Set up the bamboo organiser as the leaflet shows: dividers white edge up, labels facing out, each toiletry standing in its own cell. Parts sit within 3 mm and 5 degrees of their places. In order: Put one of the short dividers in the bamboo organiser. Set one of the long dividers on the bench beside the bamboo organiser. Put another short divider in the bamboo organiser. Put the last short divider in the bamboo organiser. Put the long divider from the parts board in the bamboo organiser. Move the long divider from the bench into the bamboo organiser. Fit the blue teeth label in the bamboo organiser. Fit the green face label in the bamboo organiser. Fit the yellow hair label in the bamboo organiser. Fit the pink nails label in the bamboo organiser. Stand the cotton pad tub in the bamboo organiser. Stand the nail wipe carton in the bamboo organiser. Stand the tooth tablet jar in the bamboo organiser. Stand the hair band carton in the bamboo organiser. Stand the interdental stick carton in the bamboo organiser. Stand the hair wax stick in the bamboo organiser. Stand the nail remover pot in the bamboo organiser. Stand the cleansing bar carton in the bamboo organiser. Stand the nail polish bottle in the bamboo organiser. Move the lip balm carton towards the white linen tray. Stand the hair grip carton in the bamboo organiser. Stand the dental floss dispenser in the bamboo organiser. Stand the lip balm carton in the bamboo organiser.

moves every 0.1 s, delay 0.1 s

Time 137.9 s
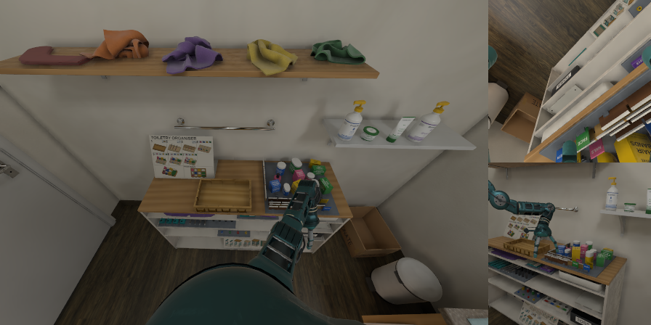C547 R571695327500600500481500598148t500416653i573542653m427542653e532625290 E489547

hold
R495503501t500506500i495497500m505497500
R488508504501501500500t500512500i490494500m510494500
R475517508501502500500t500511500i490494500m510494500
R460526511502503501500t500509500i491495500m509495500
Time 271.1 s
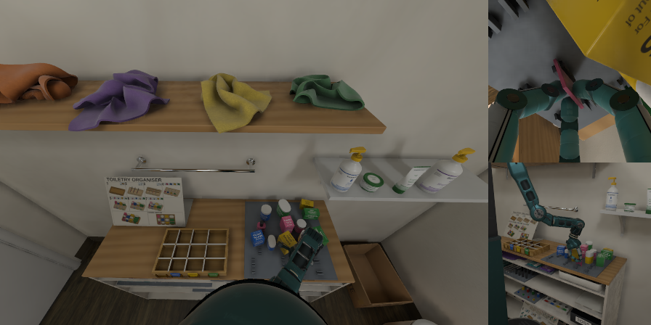C544 R573720312534593511582465545007t500489653i511506654m490506653e526643265 E508544

Rt500506499i500500498m506496499
Rt500508495i486492492m510494493
Rt500515491i475486485m519489486
Rt500520486i469482478m525486478
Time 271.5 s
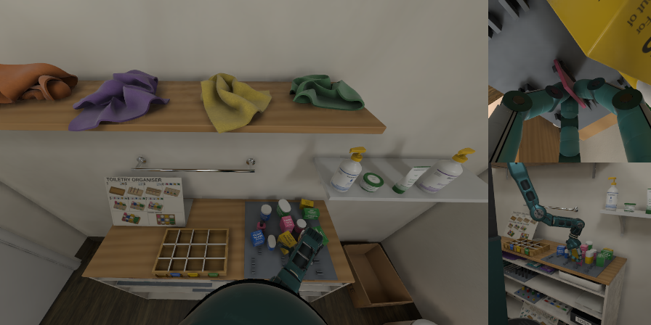C544 R573720312534593511582465545002t500492653i511506653m494504653e526643265 E508544

Rm524486480
R500499500
R500497500
R500492500
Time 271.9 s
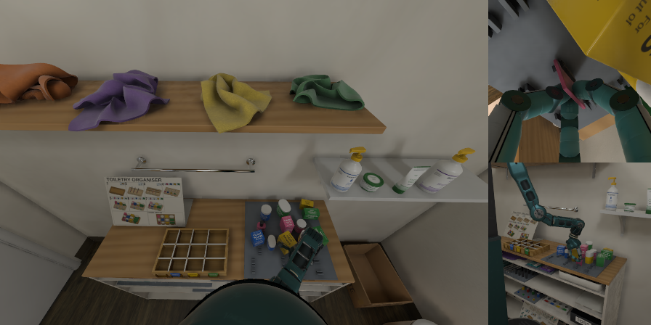C544 R573720312534593511582465545000t500494651i510506653m494503652e526643265 E508544

R500487500
R491484497501502499500
R476482492503504499500
R459485488504504500500
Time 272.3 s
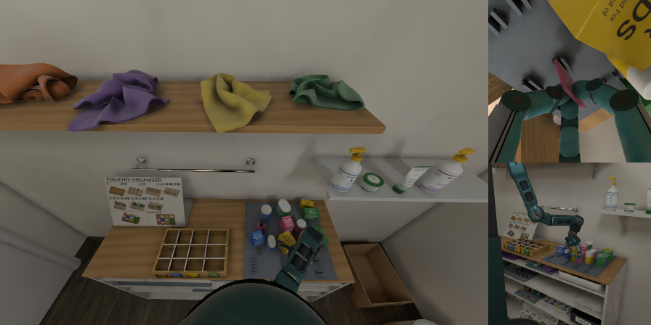C544 R570714311535593512583463543000t500494651i510506653m494503652e524644263 E508544

R445490486504504500500
R437493487503504500500
R435494490501503501500
R435495492
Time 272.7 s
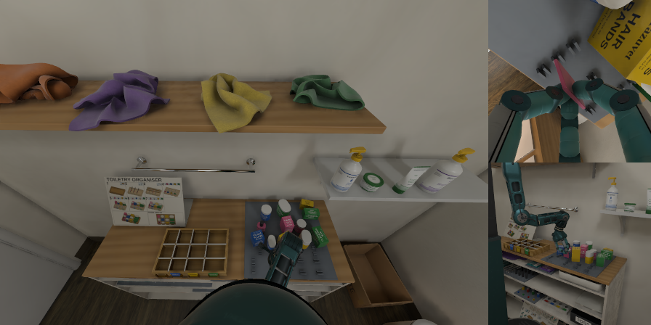C544 R547709306536592514585461536000t500494651i510506653m494503652e510648248 E508544

R435495493500501502500
R436494494500500503500
R437494495499499503500
R438494495
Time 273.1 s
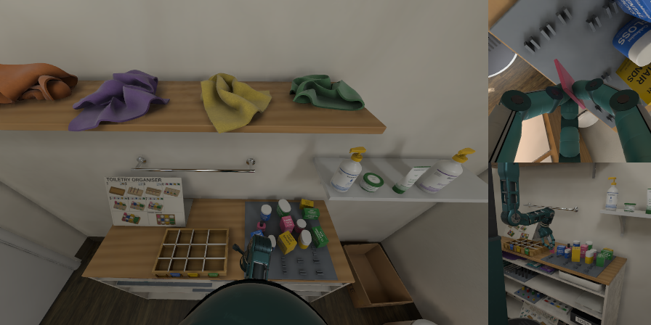C544 R518706303534593513586463535000t500494651i510506653m494503652e504649237 E508544

R438494495498499503500
R438494496498498503500
R437493497498498503500
R435493497498499503500
